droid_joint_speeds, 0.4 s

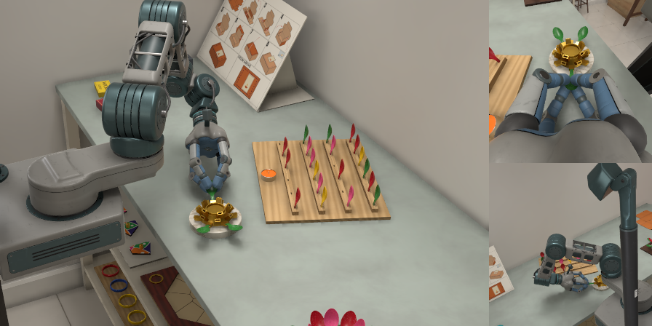R joints 0 -52 61 100 53 71 -105, 420 41 44, -31 -81 -50, -52 58 -62, 10, tips 0 -14 156, 13 0 156, 0 15 156, -13 0 156. Torso joints 585. Base. Camera -285 -1374 1085, 42 74 -53, 88 -48 1

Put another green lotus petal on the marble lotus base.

[0.04, -0.07, -0.03, 0.07, -0.07, -0.05, 0.08, 1.00, 0.000, 0.013, -0.008, -0.019, 0.000, -0.009, -0.003, -0.018, -0.011, 0.018, 0.000, -0.010, 0.000, 0.000, 0.000, 0.000]
